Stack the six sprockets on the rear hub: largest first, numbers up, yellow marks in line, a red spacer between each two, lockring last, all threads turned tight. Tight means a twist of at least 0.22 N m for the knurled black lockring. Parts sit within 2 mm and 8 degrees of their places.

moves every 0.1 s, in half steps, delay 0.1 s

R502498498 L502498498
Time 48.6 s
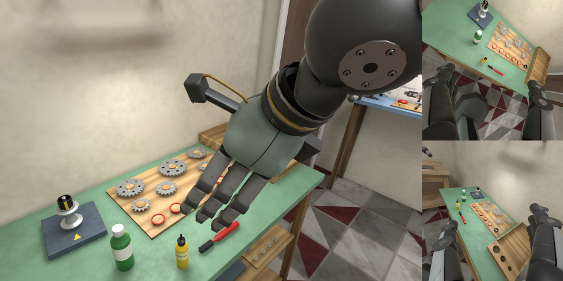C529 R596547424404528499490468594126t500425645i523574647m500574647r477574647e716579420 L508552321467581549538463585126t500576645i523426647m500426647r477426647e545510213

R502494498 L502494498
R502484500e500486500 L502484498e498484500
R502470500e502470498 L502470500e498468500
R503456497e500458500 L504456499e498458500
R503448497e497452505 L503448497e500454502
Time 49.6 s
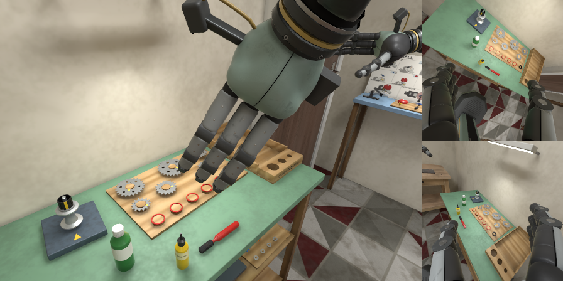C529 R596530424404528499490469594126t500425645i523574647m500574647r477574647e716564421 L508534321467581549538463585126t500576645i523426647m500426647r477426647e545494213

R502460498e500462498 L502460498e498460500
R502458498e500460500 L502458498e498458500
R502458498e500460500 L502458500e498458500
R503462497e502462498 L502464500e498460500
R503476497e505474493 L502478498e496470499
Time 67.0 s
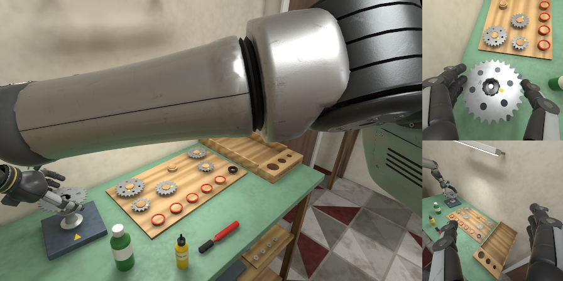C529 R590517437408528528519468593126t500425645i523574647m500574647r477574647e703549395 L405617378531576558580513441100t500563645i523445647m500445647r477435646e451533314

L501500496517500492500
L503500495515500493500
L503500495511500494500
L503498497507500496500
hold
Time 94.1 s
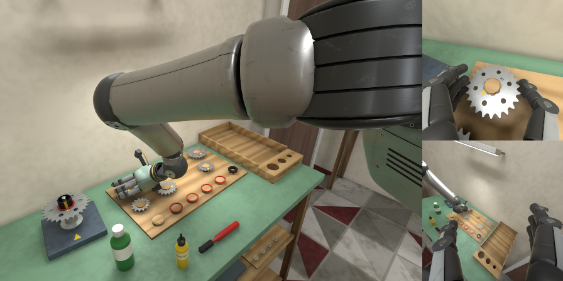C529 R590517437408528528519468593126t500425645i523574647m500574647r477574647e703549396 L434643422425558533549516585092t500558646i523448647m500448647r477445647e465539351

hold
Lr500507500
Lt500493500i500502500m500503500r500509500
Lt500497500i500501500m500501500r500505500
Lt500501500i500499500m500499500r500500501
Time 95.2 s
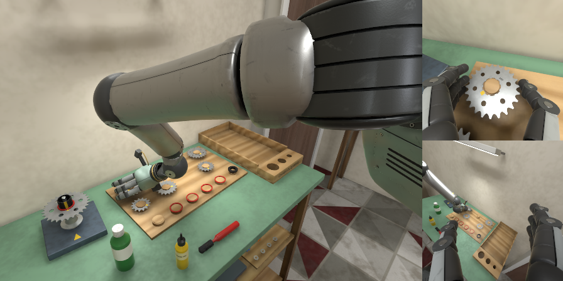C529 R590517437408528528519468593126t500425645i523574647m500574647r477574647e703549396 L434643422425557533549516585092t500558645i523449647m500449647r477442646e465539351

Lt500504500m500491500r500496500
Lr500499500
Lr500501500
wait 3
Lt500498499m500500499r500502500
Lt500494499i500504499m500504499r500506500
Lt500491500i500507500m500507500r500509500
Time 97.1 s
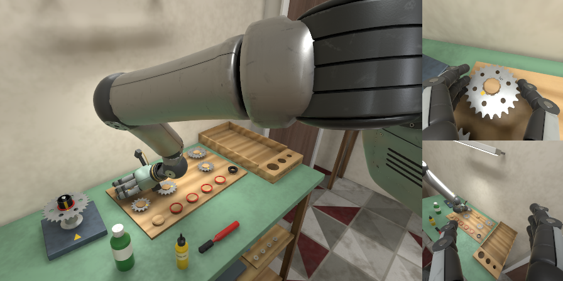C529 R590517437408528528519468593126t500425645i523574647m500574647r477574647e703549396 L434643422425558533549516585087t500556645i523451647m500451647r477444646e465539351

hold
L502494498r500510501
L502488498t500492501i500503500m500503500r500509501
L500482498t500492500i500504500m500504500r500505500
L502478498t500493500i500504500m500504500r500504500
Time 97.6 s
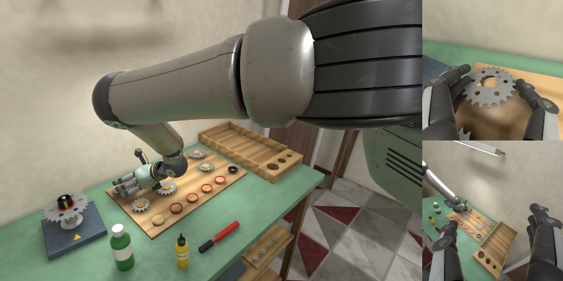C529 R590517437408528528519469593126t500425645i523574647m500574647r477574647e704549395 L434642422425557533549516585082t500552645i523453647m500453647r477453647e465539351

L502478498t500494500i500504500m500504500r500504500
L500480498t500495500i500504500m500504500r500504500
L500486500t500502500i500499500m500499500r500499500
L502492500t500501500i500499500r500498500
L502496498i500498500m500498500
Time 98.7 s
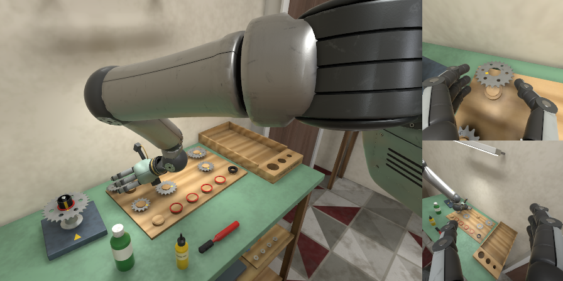C529 R590517437408528528519468593126t500425645i523574647m500574647r477574647e703549396 L434637422425557533549516585084t500552645i523449647m500450647r477450647e463536349

Lt500511500i500491500m500490500r500490500
Lm500494500r500494500
hold
Lt500501500
hold
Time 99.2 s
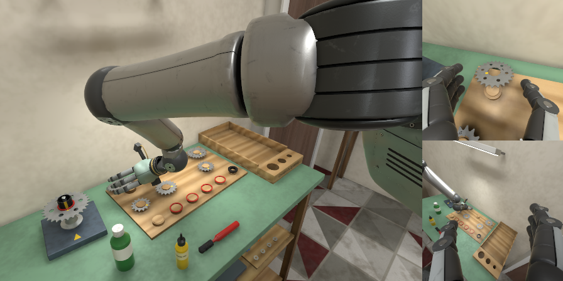C529 R590517437408528528519468593126t500425645i523574647m500574647r477574647e703549396 L434637422425557533549516585107t500563646i523439647m500439647r477439647e463536349

hold
hold
L489500504494500489500
L476502511485498479500
L469500517482498475500
L471502516482498473500
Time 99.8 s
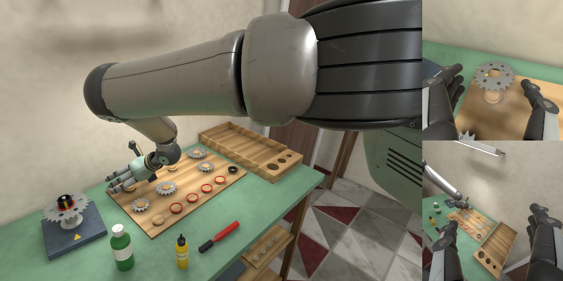C529 R590517437408528528519468593126t500425645i523574647m500574647r477574647e703549396 L431638424431567528550517585107t500563646i523439647m500439647r477439647e463535349

L471502516482498473500
L472502514482498473500
L472502514482498475500
L474502514485498477500
L485508507490498484500
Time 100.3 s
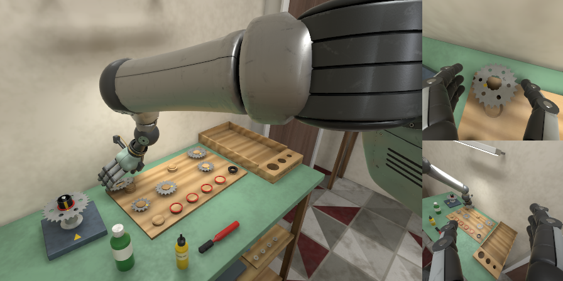C529 R590517437408528529519468593126t500425645i523574647m500574647r477574647e704549396 L423639428449585514553519582107t500563646i523439647m500439647r477439647e467534356

L496512501
L502510498
hold
hold
L502498498
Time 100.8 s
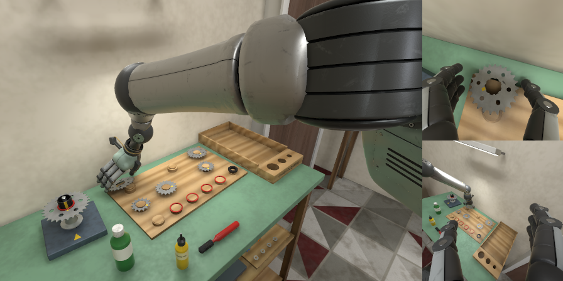C529 R590517437408528528519468593126t500425645i523574647m500574647r477574647e704549395 L422642429453588511554519582107t500563646i523439647m500439647r477439647e471537360

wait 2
L502504498
L503510497500500502500
L503512497
L503508497
L501504496
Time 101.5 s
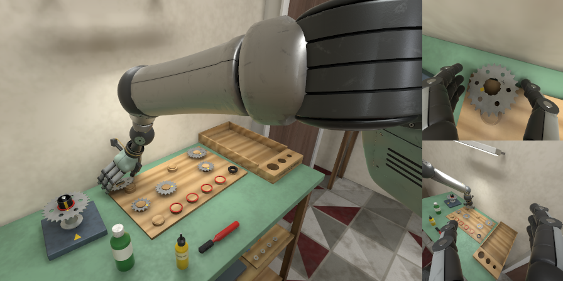C529 R590517437408528528519468593126t500425645i523574647m500574647r477574647e704549395 L422644429452587511554519582107t500563646i523439647m500439647r477439647e472538361

Lt500501500
Lt500501499
hold
hold
L501502496498500500500
L501502496496500499500
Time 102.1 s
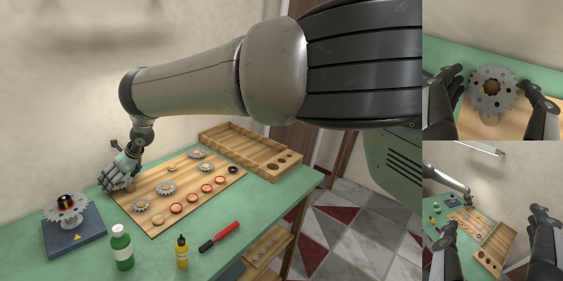C529 R590517437408528528519468593126t500425645i523574647m500574647r477574647e704549395 L422645429453587511554518582107t500563645i523439647m500439647r477439647e472539361

hold
L501504496498500500500
hold
hold
L501502496t500496501i500503500m500503500r500502500
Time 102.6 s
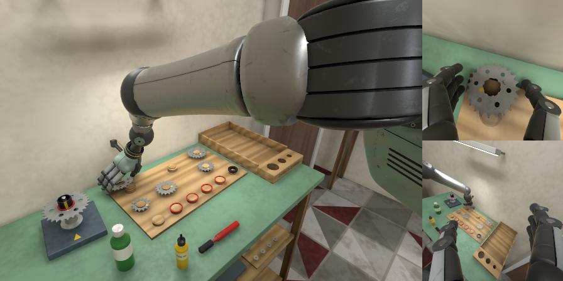C529 R591517437408528528519468593126t500425645i523574647m500574647r477574647e703549396 L422645429453588511553518583107t500564644i523439647m500439647r477439647e473539361

Lt500492501i500506500m500506500r500506500
Lt500489501i500509500m500509500r500509500
Lt500488501i500511500m500511500r500511500
Lt500490500i500511500m500511500r500498500
Lt500501501i500499500m500499500r500499500
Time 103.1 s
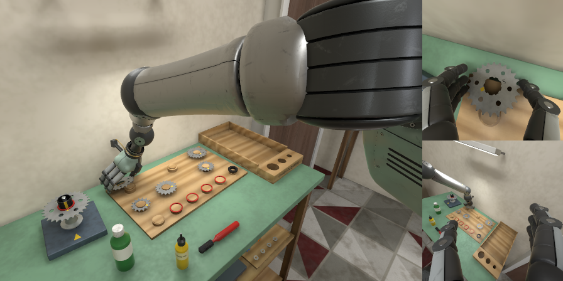C529 R590517437408528528519469593126t500425645i523574647m500574647r477574647e704549395 L422645429453588511554518582092t500558645i523449647m500449647r477445647e473539361

Lt500498501i500497500m500497500r500503500
Lt500498501i500497500m500497500r500507500
Lt500496501r500504500
Lt500492500i500504500m500504500r500507500
Li500505500
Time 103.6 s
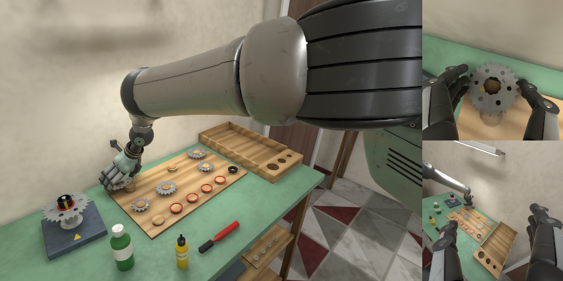C529 R590517437408528528519468593126t500425645i523574647m500574647r477574647e703549396 L422645429453588511553519582092t500558645i523449647m500448647r477445646e473539361

Lt500492500m500504500
Lt500492501i500503500m500503500r500508501
Lt500491501i500502500m500503500r500509501
Li500502500r500510501
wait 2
L501498494
L501494494
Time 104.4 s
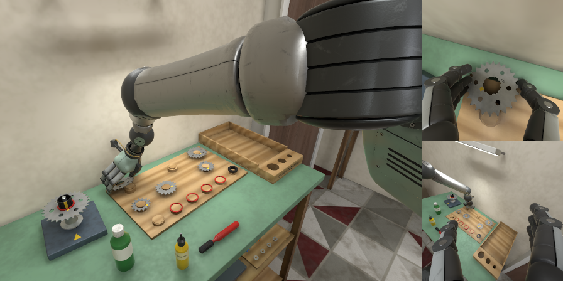C529 R590517437408528528519468593126t500425645i523574647m500574647r477574647e704549395 L422645429453588511553519582085t500556645i523455647m500454647r477445646e473539362

L501490496
L502486498
L502484498
L502486498
L502490498
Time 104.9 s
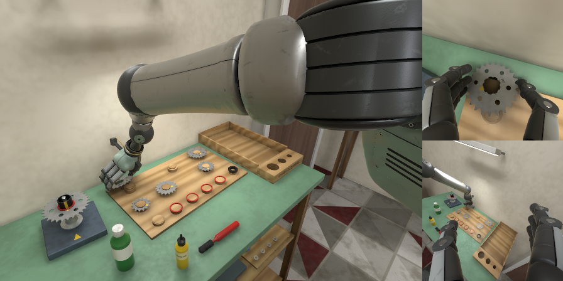C529 R590517437408528528519468593126t500425645i523574647m500574647r477574647e704549395 L422643429453588510553519582084t500556645i523455647m500454647r477444646e472537361

L502494498
hold
hold
L502480498502492502500
L501462496503482503500
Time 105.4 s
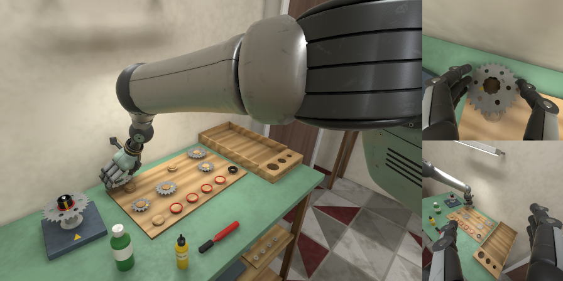C529 R590517437408528528519468593126t500425645i523574647m500574647r477574647e704549395 L422642429453588510553519583084t500556645i523455647m500454647r477444646e472537361

L500442490503478505500
L499428484503478505500
L493422475503480505500
L491426465503480505500
L486432456503478505500
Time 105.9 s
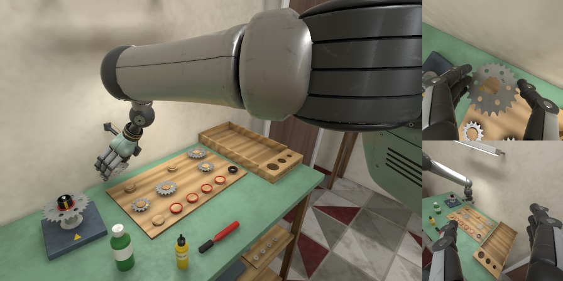C529 R590517437408528528519469593126t500425645i523574647m500574647r477574647e704549395 L420625425447585503535518592084t500556645i523455647m500454647r477444646e467529358

L485438450503478503500
L484446444503478503500
L480454435501478506500
L478464433501480506500
L477470429501478506500
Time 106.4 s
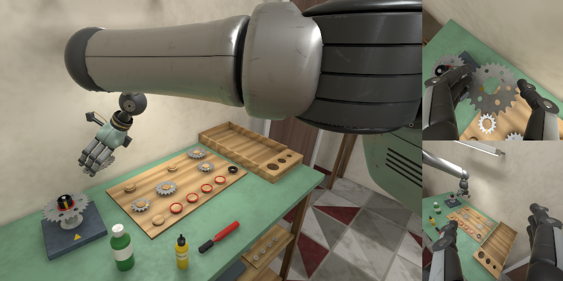C529 R590517437408528528519468593126t500425645i523574647m500574647r477574647e704549395 L415610410443582495515517597084t500556645i523455647m500454647r477444646e459521348

L476476425501478506500
L475484423501478506500e485478470
L475496423501480506500e488476474
L476504427501480506500e491488477
L479516431499478506500
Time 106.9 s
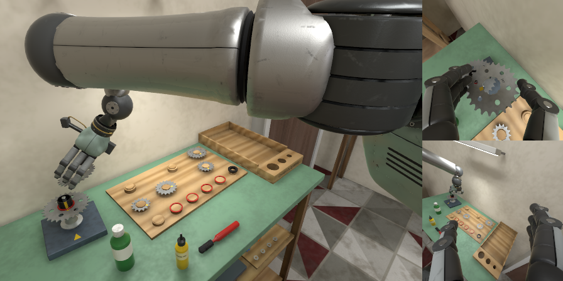C529 R590517437408528528519468593126t500425645i523574647m500574647r477574647e704549395 L408607390441579485495515599084t500556645i523455647m500454647r477444646e454516337

L483524440499480506500
L486528456499482504500
L493526477501486504500
L500516490
L503506495
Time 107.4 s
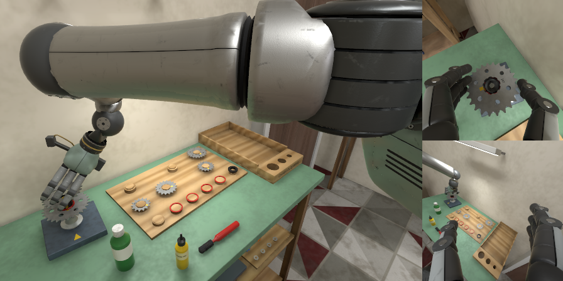C529 R590517437408528528519468593126t500425645i523574647m500574647r477574647e703549396 L404614379441577475478514597084t500556645i523455647m500454647r477444646e453519335

hold
hold
hold
L502498500
hold
L502504498
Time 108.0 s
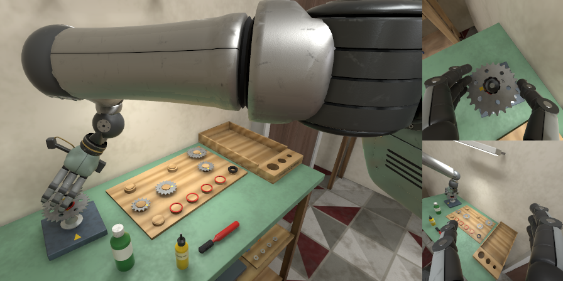C529 R590517437408528528519468593126t500425645i523574647m500574647r477574647e703549396 L404615379441577476478514597084t500556645i523455647m500454647r477444646e453520335

L500508498500498500500
L500508498
L502504500
hold
L503498497
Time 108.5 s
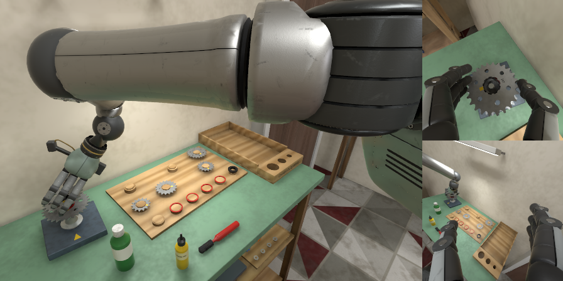C529 R590517437408528528519468593126t500425645i523574647m500574647r477574647e703549396 L403617379441577475478514596084t500556645i523455647m500454647r477444646e454521336

L504498499
L506498501
L506498501498500509500
L506500501494500518500
L506502501492500520500
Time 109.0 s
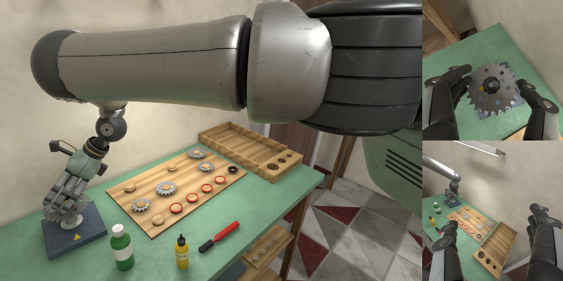C529 R590517437408528528519468593126t500425645i523574647m500574647r477574647e703549396 L404617379438574474477515596084t500555645i523455647m500454647r477444646e454521337

L506502501494500518500
L504500499495500513500
hold
hold
L502498498500500502500
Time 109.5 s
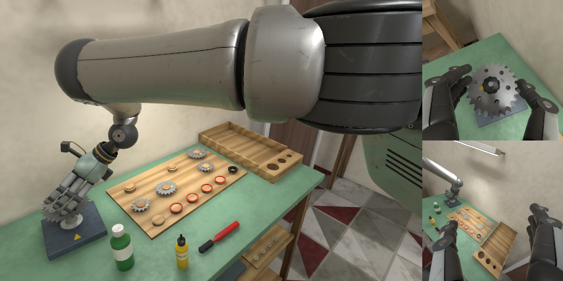C529 R590517437408528528519468593126t500425645i523574647m500574647r477574647e703549396 L404618379430565471475516596083t500555645i523455647m500454647r477444646e457525343

Lt500493500r500512501
hold
hold
L502502498
L503506497498500502500
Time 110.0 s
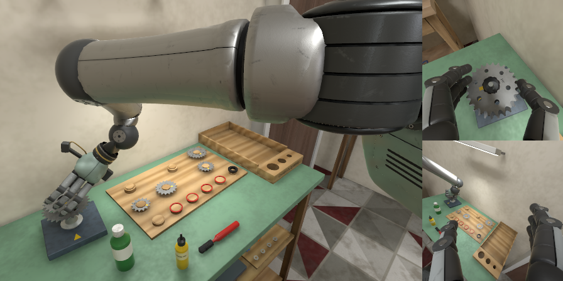C529 R590517437408528528519468593126t500425645i523574647m500574647r477574647e703549396 L404618379429565471475516596083t500555645i523455647m500454647r477444646e457525344

L504508499
L502508500498500502500
L502508500499500504500
L504508499
hold
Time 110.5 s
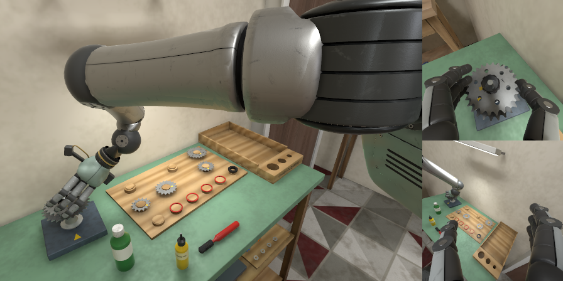C529 R590517437408528528519468593126t500425645i523574647m500574647r477574647e703549396 L404621379428562470475517595083t500555645i523455647m500454647r477444646e459527346

hold
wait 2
Lt500495500r500509501
Lt500498500r500503500
Lt500501500r500499500
Li500499500m500499500
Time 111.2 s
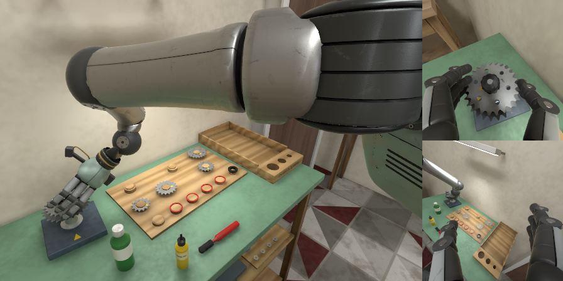C529 R590517437408528528519468593126t500425645i523574647m500574647r477574647e703549396 L405621379428562470475517595084t500555645i523455647m500454647r477444646e459528346

Lt500501500i500498500m500498500r500499500
Lt500502500
Lt500503500i500492500m500492500r500497500
Lt500505500i500488500m500489500r500493500
Lt500505500i500488500m500488500r500493500
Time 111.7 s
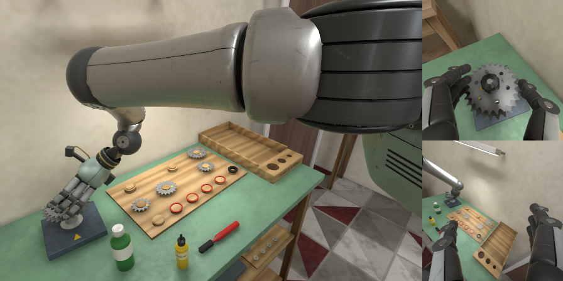C529 R590517437408528528519468593126t500425645i523574647m500574647r477574647e703549396 L405621379428562470475517595087t500557645i523453647m500453647r477442646e459528346

Lr500496500
Lt500502500r500500501
Lr500502501
Lr500503500
hold
Lr500503500
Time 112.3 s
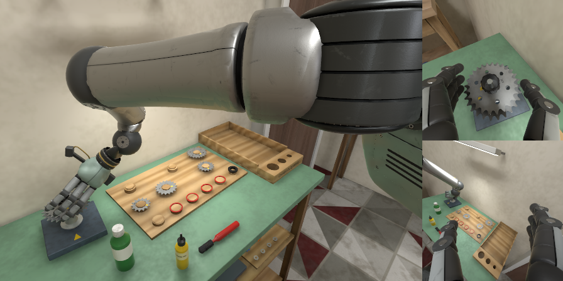C529 R590517437408528528519468593126t500425645i523574647m500574647r477574647e703549396 L405621379428562470475517595104t500562645i523441647m500440647r477439647e459528346

hold
Lr500501500
L502494498t500498500i500501500m500501500
L502478498t500495500i500504500m500504500r500504500
L502458498t500492500i500508500m500507500r500507500
L502448498t500489500i500510500m500510500r500510500e497462503
L504446501504498501500t500491500i500511500m500511500r500511500e501446514
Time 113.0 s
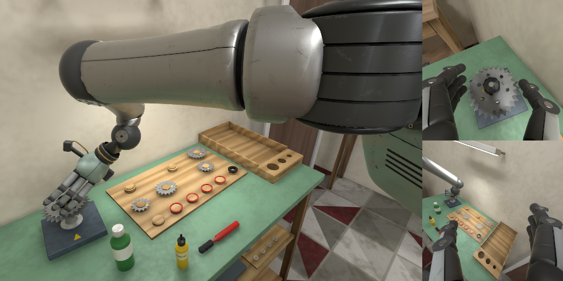C529 R590517437408528528519468593126t500425645i523574647m500574647r477574647e703549396 L405617379428562470475517595097t500558645i523444647m500443647r477443647e458525345

L519452504525480503500t500493500i500511500m500511500r500511500e500444510
L536464507546460505500t500495500i500511500m500511500r500511500e499452504
Re498502500 L549474510554450505500t500494500i500511500m500511500r500512500e501454504
L558482512556448504500t500493500i500505500m500505500r500505500e503464503
L562488513556446504500t500491500i500505500m500505500r500505500e503472505
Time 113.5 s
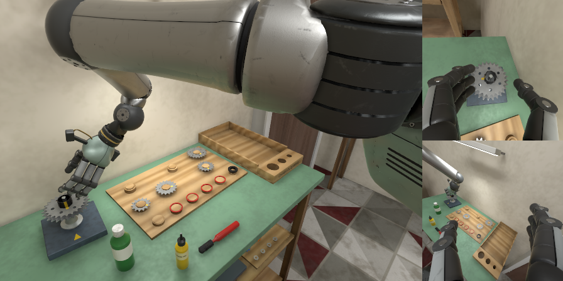C529 R590517437408528528519468593126t500425645i523574647m500574647r477574647e703549395 L413606381434570472448484584069t500548645i523462647m500461647r477461647e457511345

L560492514554444503500t500491500m500504500r500504500e503478503
L563496515551442501500t500500499i500501500m500501500r500501500e503484503
L562498511549440502500t500493499i500506499m500506499r500506499e503488505
L560500514547438502500t500499500i500501500m500501500r500501500e503492503
L558502514545438501500t500495500m500501500r500501500
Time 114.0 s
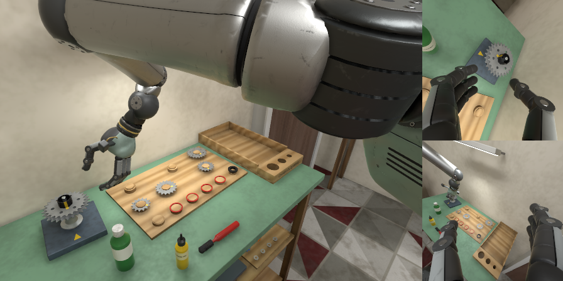C529 R590517437408528528519468593126t500425645i523574647m500574647r477574647e703549395 L430605385446581477417453530057t500540645i523466647m500466647r477466646e457505344

L560504514545436499500t500492499i500503499m500503499r500503499e500496498
L560506512542436497500t500499500i500499500m500499500r500499500e503490503
L560508512540434498500t500499500i500499500m500499500r500499500e503494505
L560510514538432496500e500504502
L560514514536432494500
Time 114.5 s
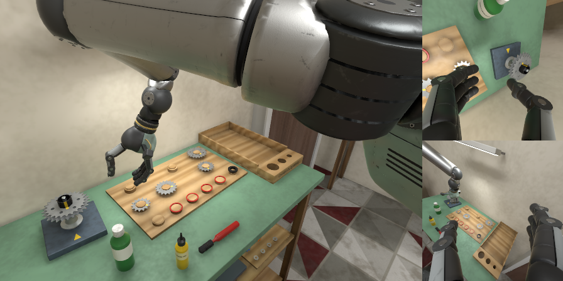C529 R590517437408528528519468593126t500425645i523574647m500574647r477574647e703549396 L446607389459590482420456460052t500536645i523466647m500466647r477466646e457503344

L558516512534430495500
L555520511531430493500
L556522513531430491500
L553526511529428492500
L552528511525426491500e500520502
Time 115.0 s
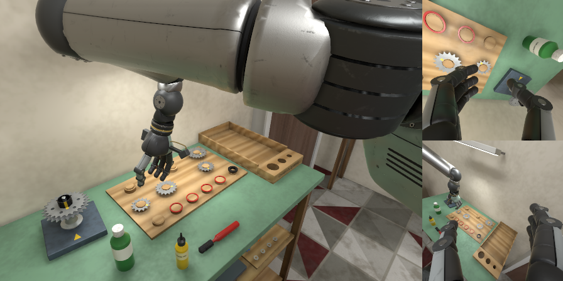C529 R590517437408528528519468593126t500425645i523574647m500574647r477574647e703549396 L462613393475596489463479409053t500536645i523466647m500466647r477466646e456508343

L549534510522426489500e498520500
L545538511520428490500e500526500
L541544508518426488500e500528498
L534548505517426486500e495538487
L525550503516426486500e494542481
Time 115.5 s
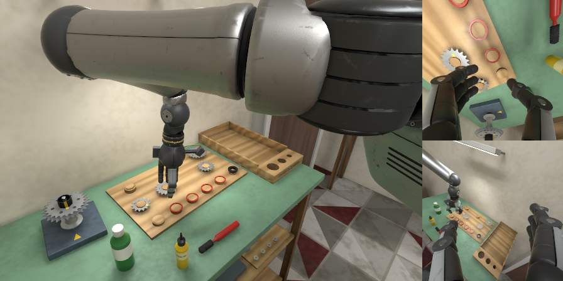C529 R590517437408528528519469593126t500425645i523574647m500574647r477574647e703549395 L475624397490599494530498405053t500536645i523466647m500466647r477466646e456514342

L516550501512430487500
L509540502508450490500
L504530499505474493500
L502516498502488498500
L502506498
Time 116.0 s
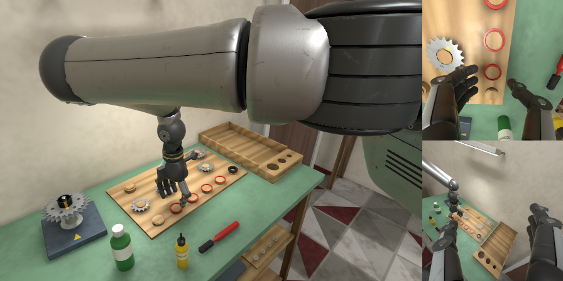C529 R590517437408528528519468593126t500425645i523574647m500574647r477574647e703550396 L478635397501600500569499427053t500536645i523466647m500466647r477466646e455523339

hold
L502498498
hold
hold
L500524498
L497548497502500500500
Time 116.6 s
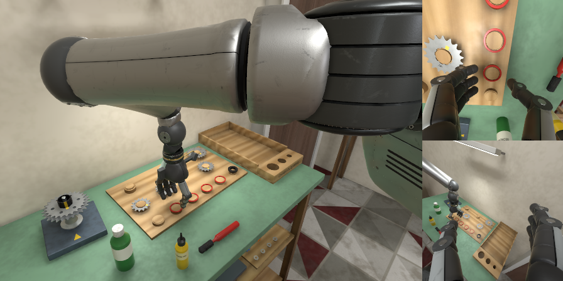C529 R590517437408528528519468593126t500425645i523574647m500574647r477574647e703550396 L478636397501600500570499429053t500536645i523466647m500466647r477466646e455524339

L499542496
L500522498
L502510500
hold
hold
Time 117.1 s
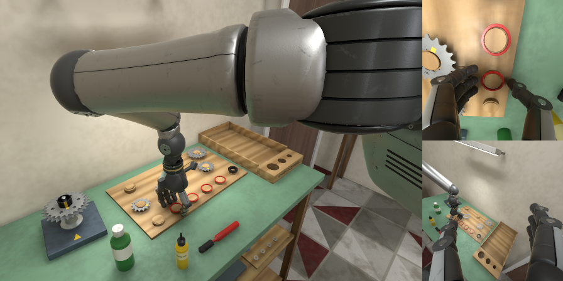C529 R590517437408528528519468593126t500425645i523574647m500574647r477574647e703550396 L478644397501600500570499429053t500536645i523466647m500466647r477466646e457528340

L500498498
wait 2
Lt500497500i500504500m500503500r500503500
Lt500495500i500505500m500505500r500505500
Li500505500
Lt500495500i500505500m500505500r500505500
Lt500495500i500505500m500505500r500505500
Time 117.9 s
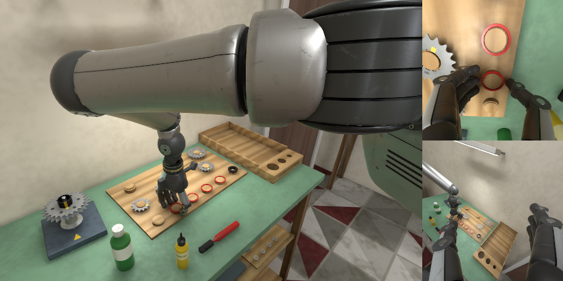C529 R590517437408528528519468593126t500425645i523574647m500574647r477574647e703550396 L478644397501600500570500429046t500533645i523469647m500469647r477469647e457528340

Lm500505500r500505500
Lt500498500i500501500m500501500r500501500
Lt500497499i500501499m500502499
hold
Lt500495499i500502500m500504499r500502500
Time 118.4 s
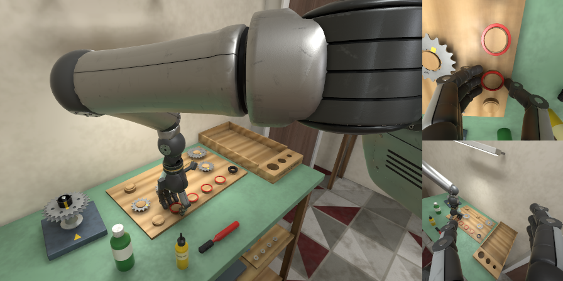C529 R590517437408528528519468593126t500425645i523574647m500574647r477574647e703550396 L478644397501600500570500429041t500530645i523474646m500471647r477473646e457528340

hold
hold
L502494498t500497500m500505500
L502490498
L500482498i500501500m500506499
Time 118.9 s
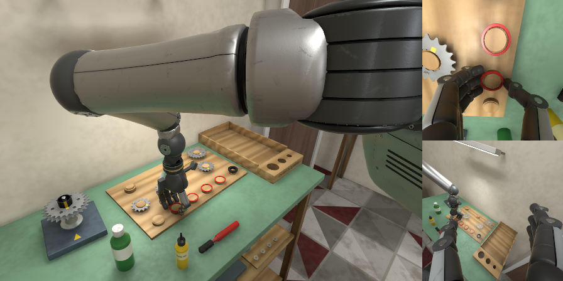C529 R590517437408528528519468593126t500425645i523574647m500574647r477574647e703550396 L478644397501600500570500429040t500528644i523476646m500471647r477475646e456528340

L502478498
L502478498
L502480500t500496499r500501500
L500486500
L500492498
